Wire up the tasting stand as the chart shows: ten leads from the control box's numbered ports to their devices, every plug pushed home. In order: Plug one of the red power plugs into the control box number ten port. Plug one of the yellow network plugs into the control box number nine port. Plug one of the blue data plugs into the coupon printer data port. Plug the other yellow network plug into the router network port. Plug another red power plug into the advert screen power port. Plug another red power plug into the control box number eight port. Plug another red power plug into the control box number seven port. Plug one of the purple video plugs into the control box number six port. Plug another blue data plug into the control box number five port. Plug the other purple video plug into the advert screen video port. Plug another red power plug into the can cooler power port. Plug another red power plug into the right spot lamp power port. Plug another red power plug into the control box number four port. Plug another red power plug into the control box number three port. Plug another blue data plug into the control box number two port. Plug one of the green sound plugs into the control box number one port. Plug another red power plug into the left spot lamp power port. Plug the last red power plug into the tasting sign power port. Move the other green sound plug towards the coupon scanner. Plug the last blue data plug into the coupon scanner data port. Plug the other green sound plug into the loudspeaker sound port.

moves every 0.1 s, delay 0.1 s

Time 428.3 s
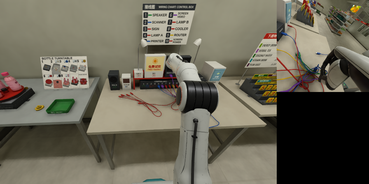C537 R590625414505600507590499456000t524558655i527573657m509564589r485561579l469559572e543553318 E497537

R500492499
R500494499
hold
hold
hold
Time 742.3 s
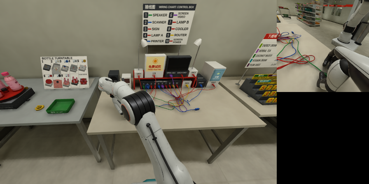C537 R490649396536589527558501418011t524544655i525590656m509562605r486557594l470556584e499567322 E497537

R499483504
R499483504
R499486502
hold
hold
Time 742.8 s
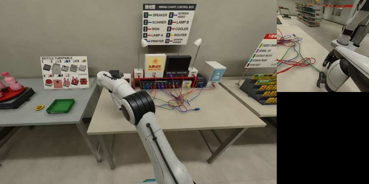C537 R489641398536589527558501418011t524544655i525590656m509562605r486557594l470556584e499567322 E497537

hold
hold
R510494498500502500500
R521488496500503499500t500503499i500498499m500500499r500500499
R533483495t500501500i500499500m499500500r499500500
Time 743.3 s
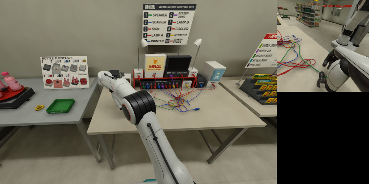C537 R492640398537589526556501417011t524544655i525590656m509562605r486557594l470556584e500567321 E497537

R541482494t500503499i500497499m500500499r500500499l500500499
R547482495500500499500t501506498i501494498m500500496r500500496l500500496
R551485496t501509497i502492497m500500495l501501496
R554489498499501499500t500497501i500501501m500500502r500500502l500500502
R554492500499502499500t499494502m500500503r500500503l500500503
